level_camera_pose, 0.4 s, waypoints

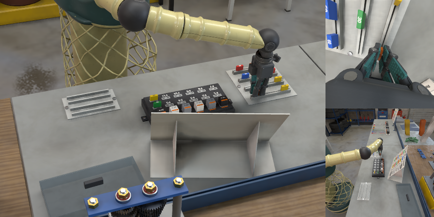R 396 1295 1592, 0 100 0, 31 0 -95, 8. Base. Camera 1336, 2 66 75, 100 -2 0
R599824648500600500531500405008 B500500500

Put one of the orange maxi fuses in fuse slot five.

R597813647500600500531500405000
